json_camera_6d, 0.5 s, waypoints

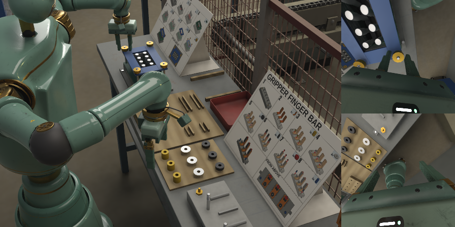R -37 100 1220, 2 80 61, -26 59 -77, 110. L -195 -282 1893, 3 80 60, -99 -6 13, 37. Base. Camera 1041, -2 -79 -61
{"right": {"position": [-0.037, 0.100, 1.220], "rotation": [0.966, 0.142, -0.216, -0.258, 0.589, -0.766], "gripper": 0.110}, "left": {"position": [-0.195, -0.282, 1.893], "rotation": [-0.140, 0.600, -0.787, -0.990, -0.058, 0.132], "gripper": 0.037}, "base": [0.000, 0.000, 0.000]}

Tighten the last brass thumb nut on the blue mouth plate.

{"right": {"position": [-0.036, 0.100, 1.220], "rotation": [0.966, 0.142, -0.216, -0.258, 0.589, -0.766], "gripper": 0.110}, "left": {"position": [-0.196, -0.282, 1.893], "rotation": [0.840, 0.304, -0.450, -0.542, 0.523, -0.658], "gripper": 0.037}, "base": [0.000, 0.000, 0.000]}
